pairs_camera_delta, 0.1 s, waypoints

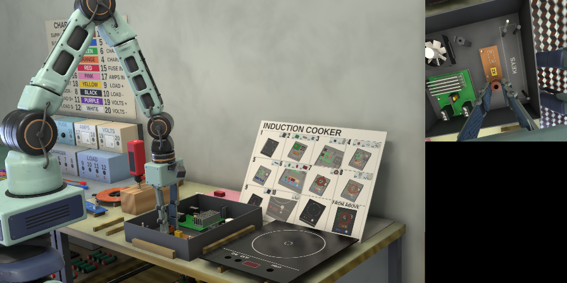R -120 230 1682, 7 97 21, -63 21 -75, 25. Base. Camera 613, -7 -98 -21

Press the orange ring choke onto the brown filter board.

position x=+0 y=+1 z=+0 grip=-9 | base forward=+0 left=+0 turn_left=+0.0
